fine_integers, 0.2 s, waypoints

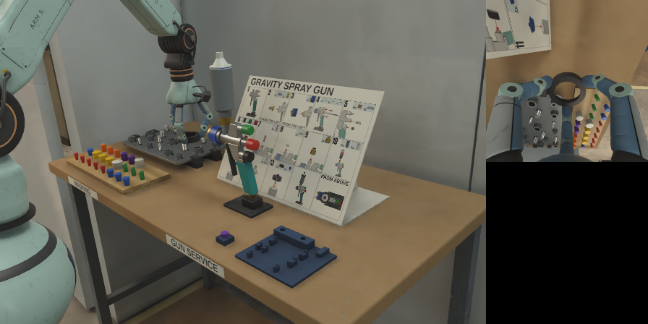R 490 141 915, 0 0 -100, -88 47 0, 53, tips 0 -34 146, 30 17 146, -31 18 146. Base. Camera -192 -827 1268, 63 70 -35, 72 -69 -7
48999,14108,91511,-16161,26910,-12,5307,0,-3394,14611,2981,1702,14597,-3066,1758,14613,0,0,0

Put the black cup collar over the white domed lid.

48982,12166,97068,-16232,26901,2,3809,0,-2187,14258,1437,862,14068,-1453,834,14069,4,-3,0
